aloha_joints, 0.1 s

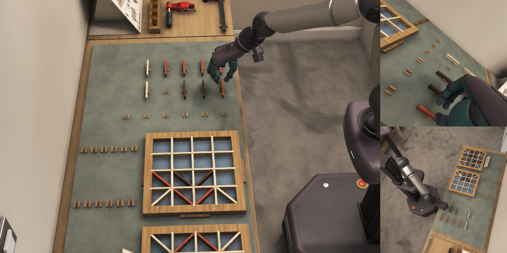R joints 12 19 -19 105 50 31 -66, 537 -171 68, 4 0 -100, 100 0 4, 12, tips 15 34 124, 23 60 125, 6 60 125, -10 40 66, -21 39 59. Torso joints 570. Base. Camera 658 1020 1254, -1 -64 -77, -100 3 -2
[0.214, 0.323, -0.324, 1.832, 0.879, 0.541, -1.157, 0.12, 0.015, 0.034, 0.124, 0.023, 0.060, 0.125, 0.006, 0.060, 0.125, -0.010, 0.040, 0.066, -0.021, 0.039, 0.059, 0.570, 0.000, 0.000, 0.000]

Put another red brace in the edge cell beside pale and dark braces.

[0.222, 0.331, -0.315, 1.842, 0.899, 0.526, -1.181, 0.12, 0.015, 0.034, 0.124, 0.023, 0.060, 0.125, 0.006, 0.061, 0.125, -0.010, 0.040, 0.065, -0.021, 0.039, 0.059, 0.570, 0.000, 0.000, 0.000]
